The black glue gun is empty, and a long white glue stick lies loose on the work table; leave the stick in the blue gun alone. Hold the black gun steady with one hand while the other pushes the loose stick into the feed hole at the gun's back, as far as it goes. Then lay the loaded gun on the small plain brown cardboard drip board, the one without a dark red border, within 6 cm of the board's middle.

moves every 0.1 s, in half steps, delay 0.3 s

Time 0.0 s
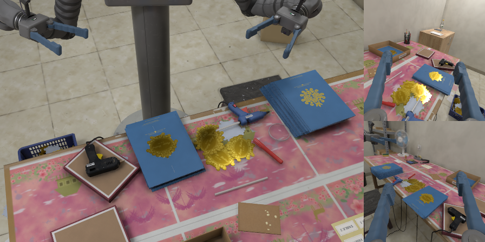C552 R421694479591507458461474412124e384746563 L569694479435507424424499565124e577734590

hold
R507500494504498499500 L498508492503500495500
R515498486511496495500 L497520478506502490500
R530496472523494492500 L496540458512502481500
R544496460532492488500 L493558440517504471460
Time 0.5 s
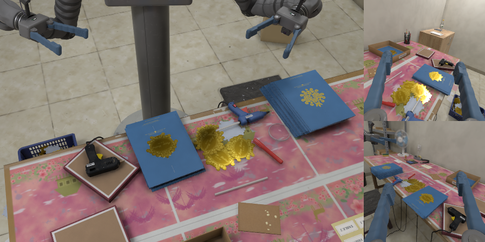C552 R421694479591507458461474412124e384746563 L569694478435507424424499565124e577734590

R552494454538490486500 L492570428520504464460
R555494449540488486500e511502421 L491576422523506461460
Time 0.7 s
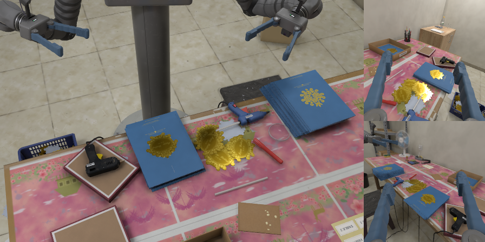C552 R422694478591507459462476411124e384746562 L568696477435510425424500565124e578733590

R558494451542490485500 L493576421523506461460
R560496450542490487460 L493576421523506461460
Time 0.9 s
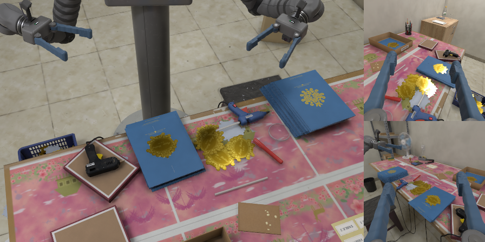C552 R426693474593508463464489407124e384746557 L568702471435521427426504567095e583731587

R562498452543490489460 L493576421523506461469e572442416
R563498453543492491460 L493576421525506461500e567440405
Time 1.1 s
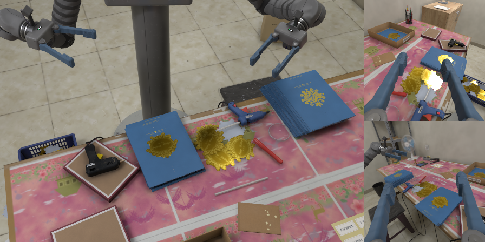C552 R431693469594508468468502405124e384746550 L567708464436533430428507569062e591727583

R563500455544492493460 L492576419525508461500
R564502459545494497460 L495576421523508461500
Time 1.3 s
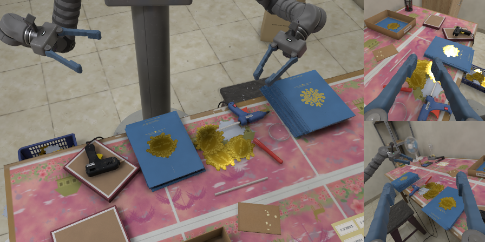C552 R435692466595508471470512405124e386746543 L566713458438542433430510571030e598722577

R566504459543494500460e529488435 L495576423523510461500
R569506462544496501463e532488436 L498576424524510463500e512458373
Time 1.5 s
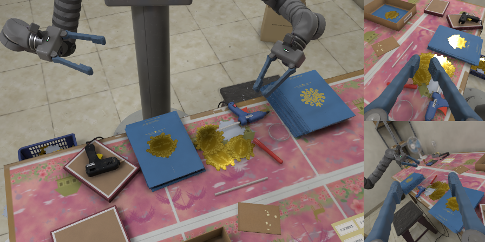C552 R442692461597509476475529408082e387745537 L565722450443556440434512574019e604717569

R569508464544496503500e532486438 L497574422526512463500e491472366
R567512465545498507500e529484441 L495572423526512465500e474482362
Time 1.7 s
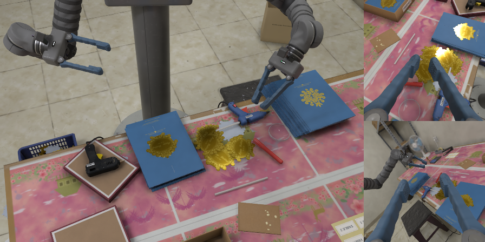C552 R448693457597511480477541412049e389744531 L564729443449567446438514577019e609711559

R566514467544500510500 L493572421526512465500e459484362
R564518468544500510500 L493572421526512465500e448484365
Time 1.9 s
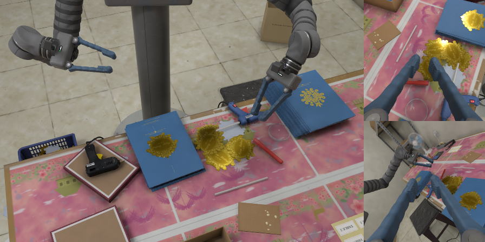C552 R454693454598514484478553418026e392743525 L564736436455576453442515580019e611707548

R560522469542504512500 L493572421527514467500e437482363
R558524469543506514500 L493570423527514467500e425478364
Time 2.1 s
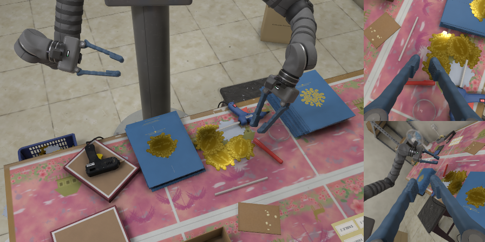C552 R459694451597517486478560423026e395742519 L564740431459582460446514583019e609705536

R555526472541508517500 L491570424529516468500e417464364
R553530472541510517500 L491572424529516466500e402452364
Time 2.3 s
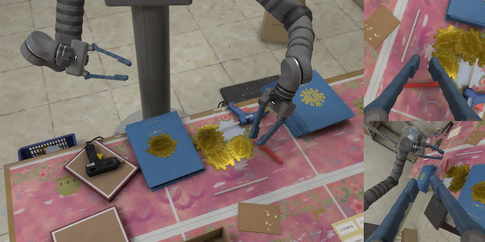C552 R466696448597523490476571434026e397740515 L563749422469590471452512587019e605704524

R549534471539512517500 L495562431526514471500e399446377
R544536470538514519500e501476465 L496548443518510475500e403454401
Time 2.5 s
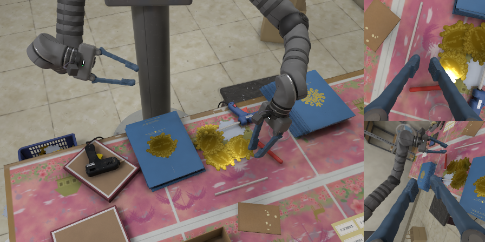C552 R471698445595529492471578445026e400739510 L563755415476595480457508590019e599702512

R538538470536516522500e486472462 L499530463510506483500
R531542468534518522500e478470462 L497516480
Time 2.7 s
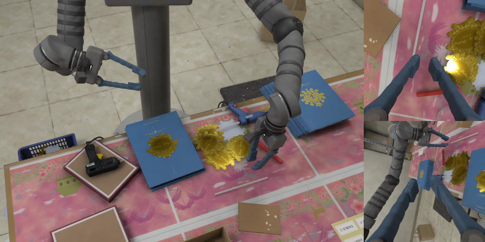C552 R476701443594535493466583456026e402737507 L562762409484598490462503593019e591698500

R527542468532520521500e481472466
R523544468530522521500e484470467
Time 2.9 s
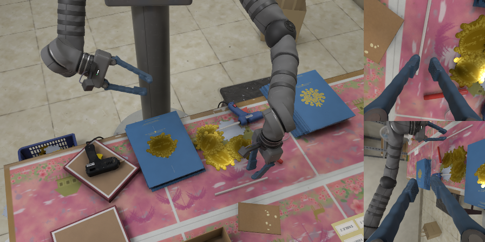C552 R480704440591541494459585467026e403735504 L562766404491600497465500594019e582694490

R516544465530524521500e484470467 L498500500500500500500
R512546464529526524500e484468467
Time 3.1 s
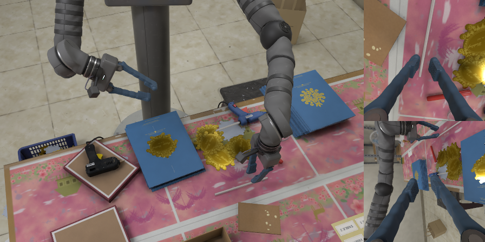C552 R483707438588548494452585478026e401732500 L562767403493600498466500594019e578692487

R505548464527528524500e484466467 L500500500
R499548461525530525500e482466469
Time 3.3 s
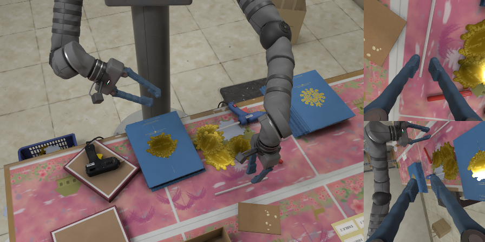C552 R485711435584554493445583490026e400730497 L562767402493600497466500594019e577692486

R492546459522532523500e480466470
R485544454520534522500e481464472
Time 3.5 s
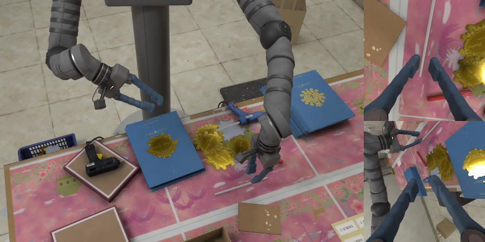C552 R486715431579561492439579501026e399727494 L562767403493600498466500594019e577692486

R478542454517536520500e479464472
R469540452516536521500e477464475
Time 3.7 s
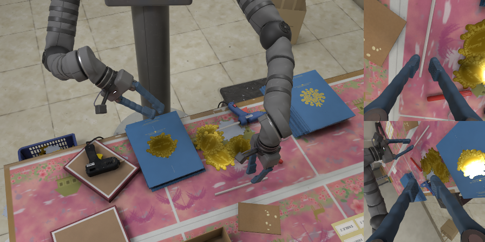C552 R486720428573567490434574513026e397724491 L562767402493600498466500594019e577692486

R463538450513538519500e475462475
R456536447511540520500e471458474
